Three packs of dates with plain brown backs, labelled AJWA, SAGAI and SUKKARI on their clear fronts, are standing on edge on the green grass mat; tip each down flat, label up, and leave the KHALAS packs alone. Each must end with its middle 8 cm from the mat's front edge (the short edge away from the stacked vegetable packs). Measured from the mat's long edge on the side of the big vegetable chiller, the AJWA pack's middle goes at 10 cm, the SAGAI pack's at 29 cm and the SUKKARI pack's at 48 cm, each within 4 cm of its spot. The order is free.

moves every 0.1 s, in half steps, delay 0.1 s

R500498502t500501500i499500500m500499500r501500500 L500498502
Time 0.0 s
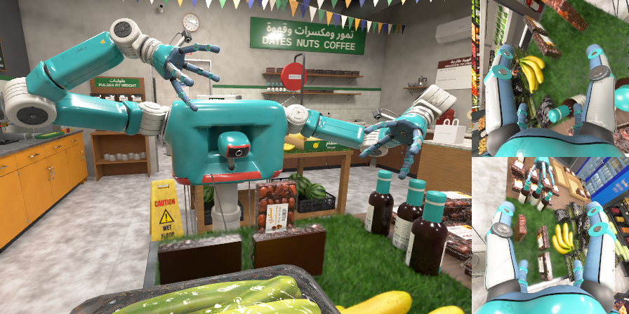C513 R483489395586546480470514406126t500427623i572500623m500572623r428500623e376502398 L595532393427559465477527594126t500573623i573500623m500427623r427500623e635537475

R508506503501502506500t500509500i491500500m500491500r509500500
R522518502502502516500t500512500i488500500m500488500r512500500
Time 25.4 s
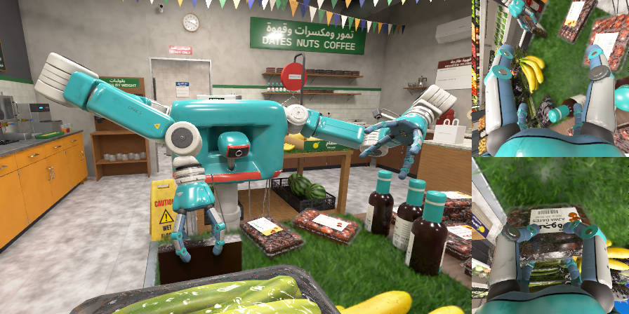C513 R485571352517593468582469453055t500469624i534500623m500537623r461500623e411491383 L595532393427559465477527594126t500573623i573500623m500427623r427500623e635537475

Rt500515494i477500492m500475492r524500493
Rm500477492
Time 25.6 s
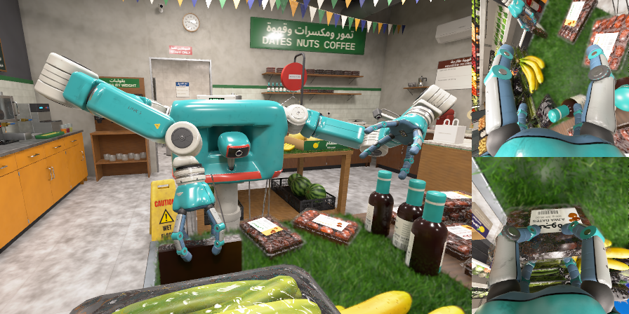C513 R485571352517593468582469453050t500471623i531500623m500534623r465500623e411491383 L595532393427559465477527594126t500573623i573500623m500427623r427500623e635537475

Ri479500492m500479493r519500494
hold
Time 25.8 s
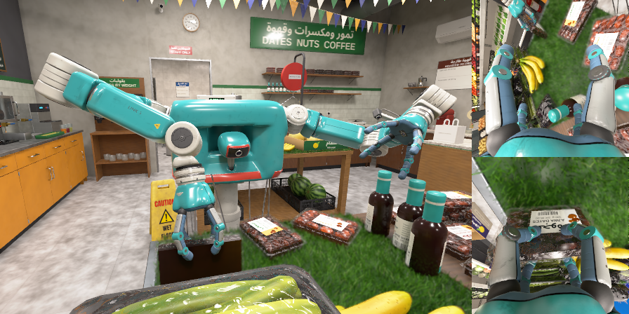C513 R485571352517593468582469453047t500472622i530500623m500532622r467500622e411491383 L595532393427559465477527594126t500573623i573500623m500427623r427500623e635537475

R500494502
R497484510r517500495
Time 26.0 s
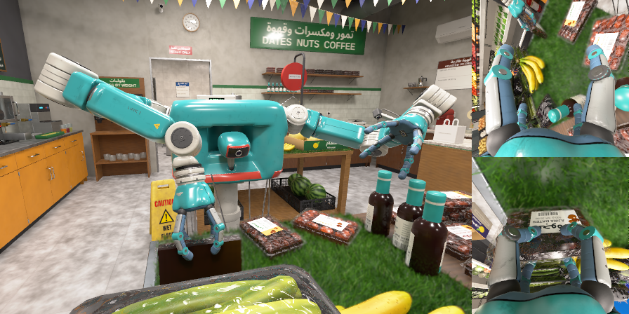C513 R485571352517593468582469453047t500472622i529500623m500532622r467500622e411491383 L595532393427559465477527594126t500573623i573500623m500427623r427500623e635537475

R496472518500502498500
R493462525503512492500e483474512
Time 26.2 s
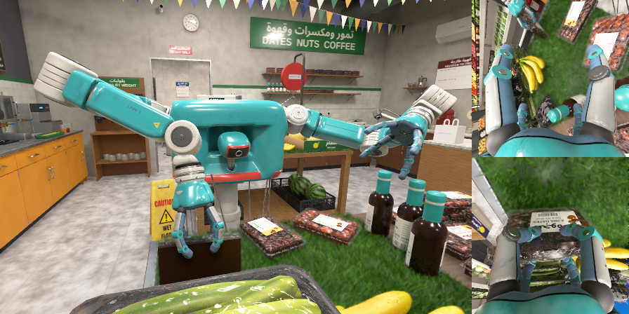C513 R484570353517593468582469452046t500473622i528500623m500532622r468500622e411490383 L595532393427559465477527594126t500573623i573500623m500427623r427500623e635537475

R489456533505524486500
R486458537512542479500
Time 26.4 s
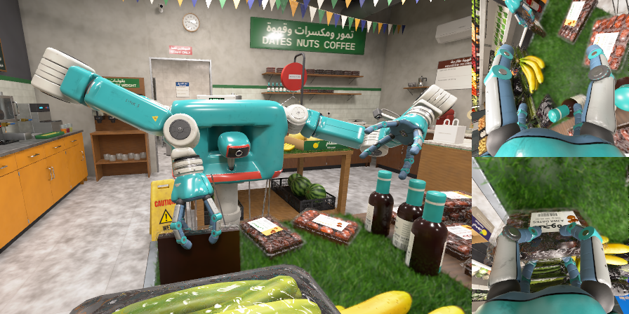C513 R484566356519593469578467447046t500473622i528500623m500532622r468500622e409488384 L595532393427559465477527594126t500573623i573500623m500427623r427500623e635537475

R486466539519556472500
R486472541524566466500
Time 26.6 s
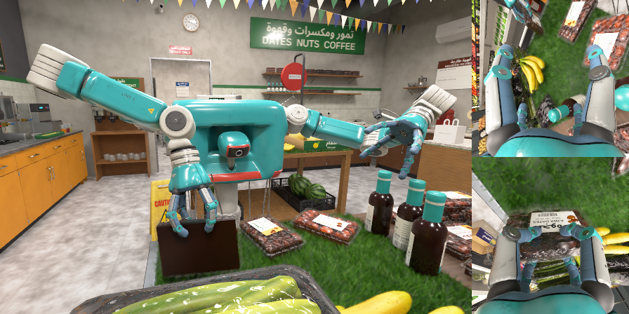C513 R482562360522593470564464433046t500473622i528500623m500532622r468500622e405486386 L595532393427559465477527594126t500573623i573500623m500427623r427500623e635537475

R484478543528570465500
R483484545534570461500e452506521
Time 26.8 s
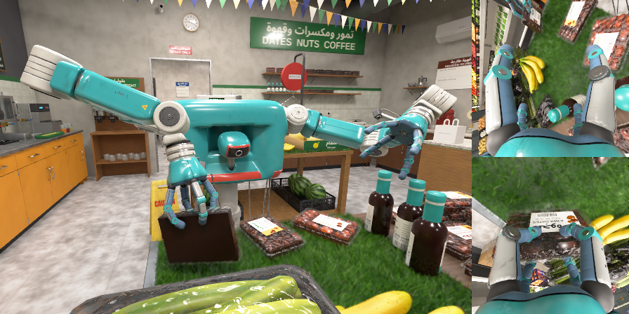C513 R481560364526593473541464416046t500473622i528500623m500532622r468500622e401486388 L595532393427559465477527594126t500573623i573500623m500427623r427500623e635537475

R483492545540570460500e443508524
R481500544545568458500e443518526
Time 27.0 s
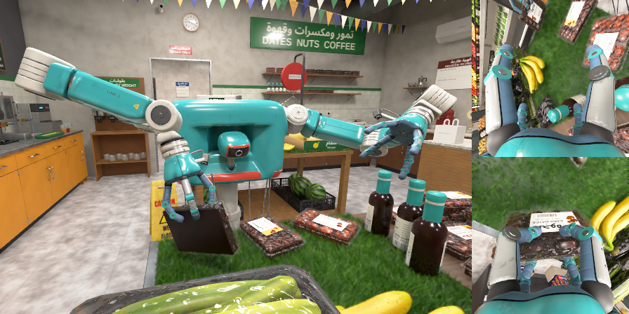C513 R479559369534592478512472405046t500473622i528500623m500532622r468500622e395487390 L595532393427559465477527594126t500573623i573500623m500427623r427500623e635537475

R482510542550564459500e441528526
R484520543554556461500e445536524
